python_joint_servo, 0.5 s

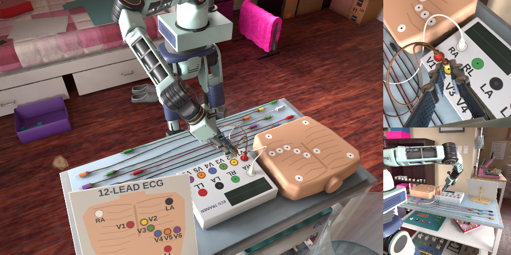R joints 66 82 65 79 143 -50 102, 613 -142 121, 28 54 -79, 91 -42 3, 13. Torso joints 416. Base. Camera 1157 -542 860, -65 31 -69, 43 90 0
arm.servo_j([1.145, 1.427, 1.139, 1.387, 2.498, -0.876, 1.786])
arm.gripper.move(0.013)
torso.move(0.416)
base.move(0.000, 0.000, 0.000)

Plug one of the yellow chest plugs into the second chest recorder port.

arm.servo_j([1.143, 1.456, 1.136, 1.367, 2.502, -0.883, 1.769])
arm.gripper.move(0.000)
